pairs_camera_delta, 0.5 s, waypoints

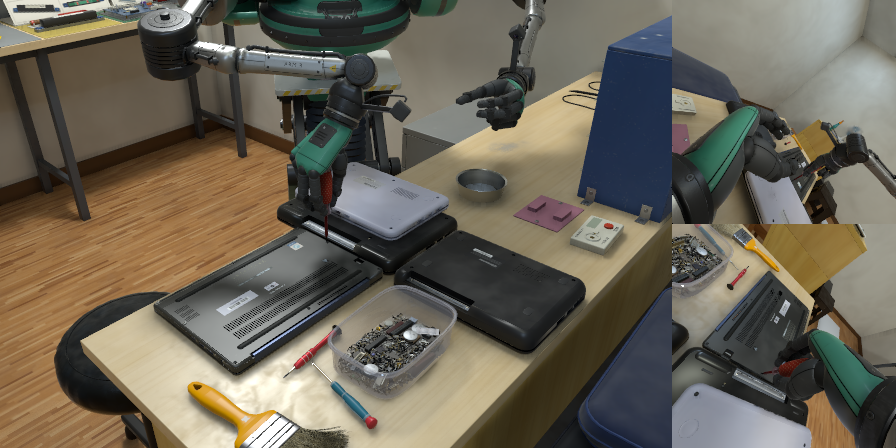R -19 -34 1010, 3 79 61, -72 44 -53, 9, tips 16 33 124, 24 58 125, 6 56 125, -10 43 56, -22 42 51. L 247 -215 1085, -89 27 -38, -46 -42 78, 42, tips 15 -18 124, 23 -75 126, 6 -75 125, -10 -40 66, -21 -39 60. Base. Camera 584, -2 -86 -51

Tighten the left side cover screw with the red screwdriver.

R: position x=+0 y=-5 z=-3 rotation rx=-0.4 ry=-21.0 rz=-12.4 grip=-9 thumb thumb_x=+2 thumb_y=+16 thumb_z=-5 index index_x=-2 index_y=-9 index_z=-3 middle middle_x=+0 middle_y=-3 middle_z=-1 ring ring_x=+0 ring_y=+0 ring_z=+0 little little_x=+0 little_y=+0 little_z=+0 | L: position x=+0 y=+0 z=+0 grip=+1 thumb thumb_x=+0 thumb_y=+0 thumb_z=+0 index index_x=+0 index_y=+0 index_z=+0 middle middle_x=+0 middle_y=+0 middle_z=+0 ring ring_x=+0 ring_y=+0 ring_z=+0 little little_x=+0 little_y=+0 little_z=+0 | base forward=+0 left=+0 turn_left=+0.0
